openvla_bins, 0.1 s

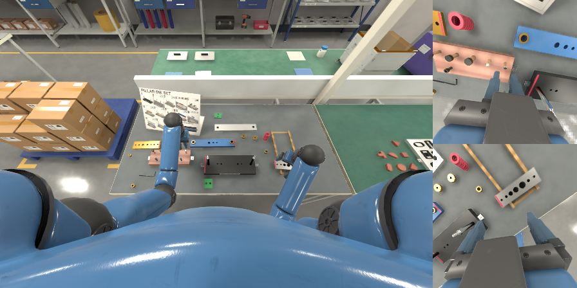R 357 94 716, 12 25 96, 88 43 -22, 94. L -191 9 831, 0 50 87, 100 0 0, 24. Base. Head 0 60. Camera 848, 0 -50 -87

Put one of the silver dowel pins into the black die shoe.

133 140 131 119 125 132 255 128 128 128 128 128 128 65 128 128 128 128 128
